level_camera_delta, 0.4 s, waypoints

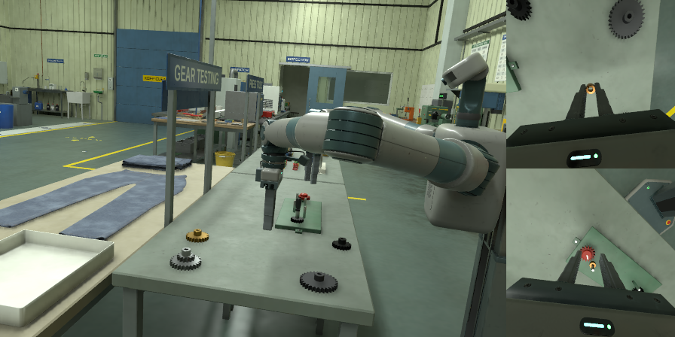R 267 355 1627, 0 100 0, 34 0 -94, 44. L 70 371 1073, 0 100 -1, -17 -1 -98, 21. Base. Camera 471, 1 20 98, 100 -7 0

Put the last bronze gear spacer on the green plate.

R583460558500500499500 L556460650500500500479 B500500500
